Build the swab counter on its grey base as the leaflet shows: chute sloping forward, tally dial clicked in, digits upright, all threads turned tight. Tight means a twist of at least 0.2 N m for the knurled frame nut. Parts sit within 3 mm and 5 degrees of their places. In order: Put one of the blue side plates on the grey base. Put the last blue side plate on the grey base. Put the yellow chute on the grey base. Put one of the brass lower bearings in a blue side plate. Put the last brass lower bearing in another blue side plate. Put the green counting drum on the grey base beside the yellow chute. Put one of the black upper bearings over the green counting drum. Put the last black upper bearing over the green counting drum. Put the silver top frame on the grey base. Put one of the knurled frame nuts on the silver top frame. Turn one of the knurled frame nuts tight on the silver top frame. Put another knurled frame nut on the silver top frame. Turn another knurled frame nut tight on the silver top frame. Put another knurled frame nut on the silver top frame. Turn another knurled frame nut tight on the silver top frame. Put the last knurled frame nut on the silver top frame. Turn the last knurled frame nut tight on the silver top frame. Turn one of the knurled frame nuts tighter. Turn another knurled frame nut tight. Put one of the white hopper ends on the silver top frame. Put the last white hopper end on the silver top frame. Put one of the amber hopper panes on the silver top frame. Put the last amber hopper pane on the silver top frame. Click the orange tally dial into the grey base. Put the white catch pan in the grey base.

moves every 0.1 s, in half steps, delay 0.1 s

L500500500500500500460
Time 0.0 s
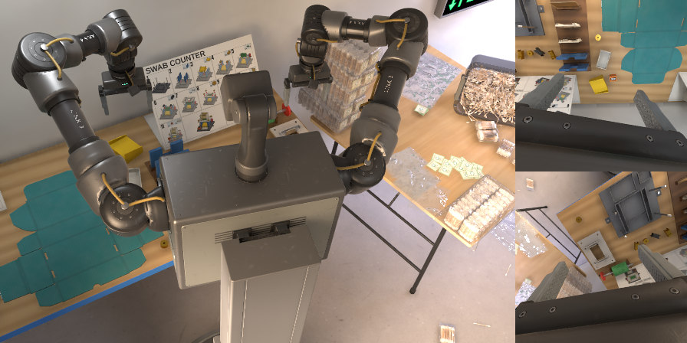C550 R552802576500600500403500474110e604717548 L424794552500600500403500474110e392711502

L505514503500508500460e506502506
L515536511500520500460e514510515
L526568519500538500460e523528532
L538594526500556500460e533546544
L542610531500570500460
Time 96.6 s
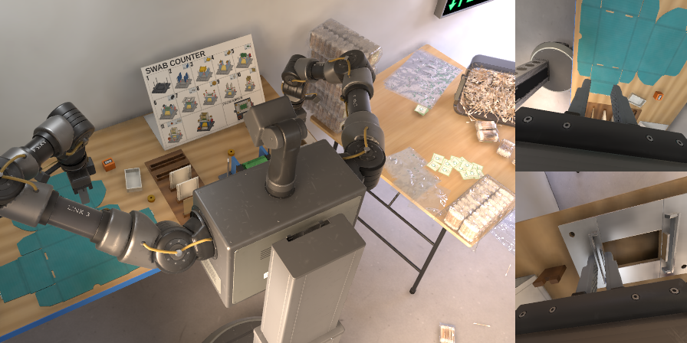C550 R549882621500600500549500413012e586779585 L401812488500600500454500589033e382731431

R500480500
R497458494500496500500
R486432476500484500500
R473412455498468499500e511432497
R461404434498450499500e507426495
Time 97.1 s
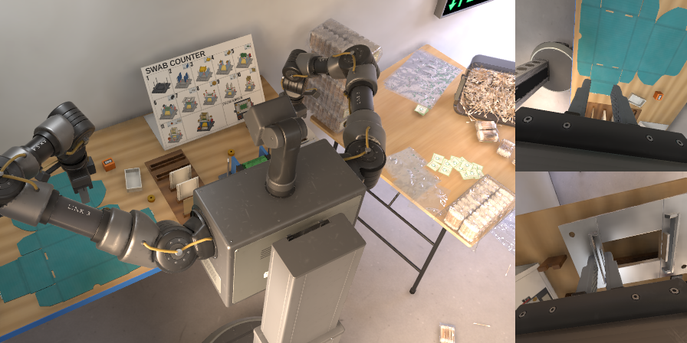C550 R547871617500600501558501419012e590770584 L401812488500600500454500589033e382731431

R455406421498436499500e502424492
R451412412498426499500e496430491
R448422406498420499500e484438491
R440444399498414499500e467450493
R435468392498406499500e447464495
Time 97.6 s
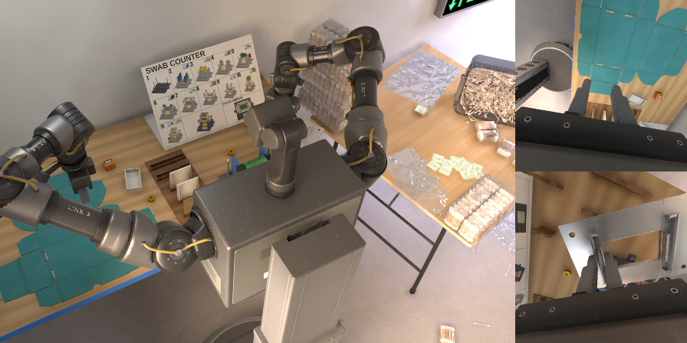C550 R535851596500600501595501469012e588754582 L401812488500600500454500589033e382732431

R427484390498400499500e429474496
R425490393498400499500e418478495
R435494396498416499500e419484493
R451498403498436499500e429488492
R471504426498464499500e448496494
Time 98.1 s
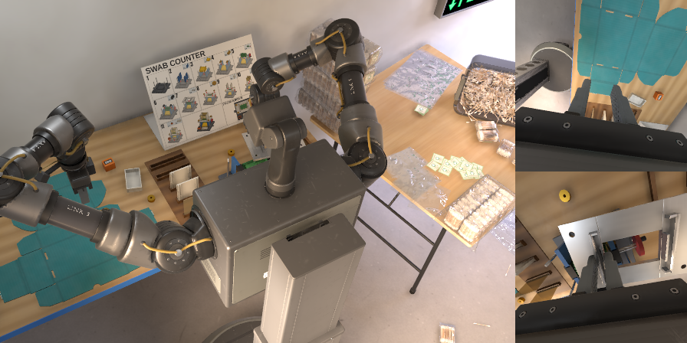C550 R519850570500600500590500543012e571749581 L401812488500600500454500589033e382731431

R482510451500484500500e459506495
R492508474500496500500e479504497
hold
hold
hold
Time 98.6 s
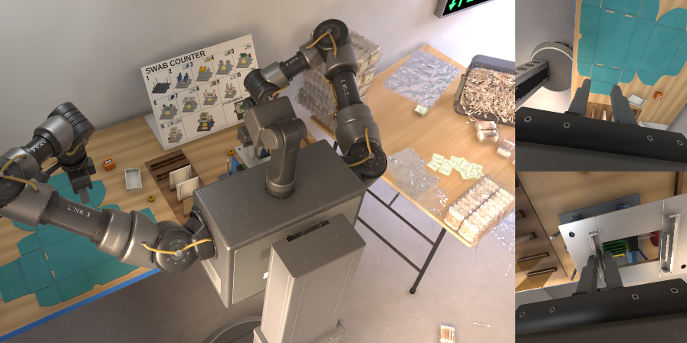C550 R516851563499600500587501549012e566750581 L401812488500600500454500589033e382732431

R500498500501500498500
hold
hold
R482502487
R463506477
R456508473
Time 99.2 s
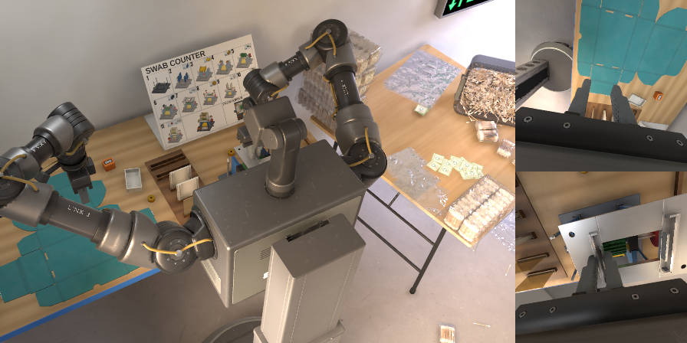C550 R514852562500600500587500549012e562751580 L401812488500600500454500589033e382732431

R463508477
R476510486501500498500
R489514491
R498518496
R500520500
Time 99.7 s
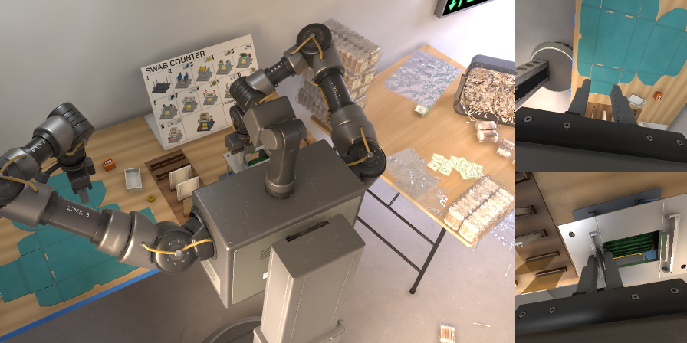C550 R507855558500600500587500549012e554754579 L401812488500600500454500589033e382732431

R500520500
R500518500
hold
hold
hold
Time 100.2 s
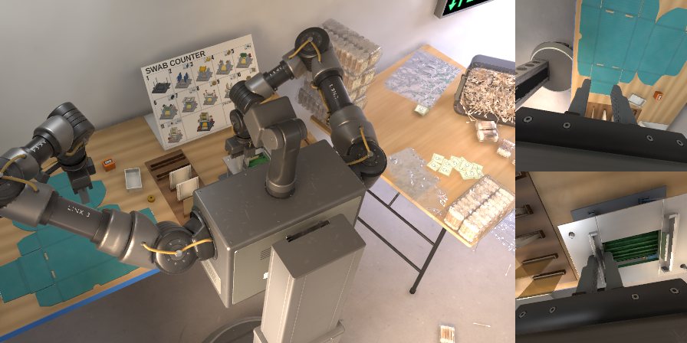C550 R507859558500600500587500549012e554757580 L401812488500600500454500589033e382732431

hold
R503502499
R503496499
R503494499
R500492500
R500492500
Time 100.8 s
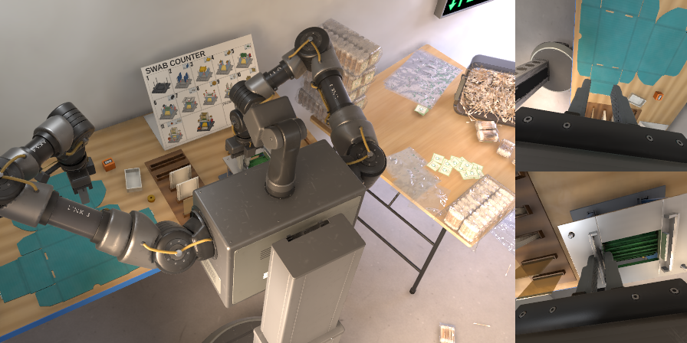C550 R507858558500600500587500549012e554756579 L401812488500600500454500589033e382732431

hold
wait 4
R503498499
hold
hold
hold
